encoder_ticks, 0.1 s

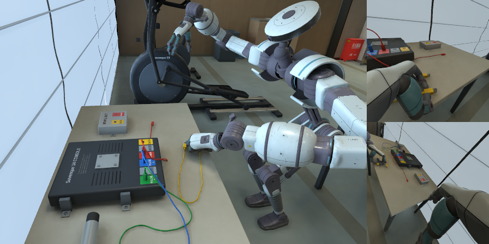R joints 126 82 -57 118 -80 81 -171, 603 -382 289, 0 0 -100, 87 50 0, 119, tips 21 -14 152, 30 130 154, 6 130 154. L joints 110 79 -85 120 100 -35 25, 642 241 2, -17 -54 -82, -95 30 0, 3, tips 24 -41 134, 27 -74 136, 9 -54 92. Torso joints 270. Base. Camera 947 1106 635, -22 -85 -48, -97 22 5
3482,2982,1397,3394,1139,2974,106,119,21,-14,152,30,130,154,6,130,154,3296,2944,1082,3408,3181,1653,2332,3,24,-41,134,27,-74,136,9,-54,92,270,0,0,2048

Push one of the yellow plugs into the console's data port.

3482,2982,1397,3394,1139,2974,106,119,21,-14,152,30,130,154,6,130,155,3295,2944,1082,3408,3181,1653,2332,0,25,-47,130,28,-67,132,9,-54,90,270,0,0,2048
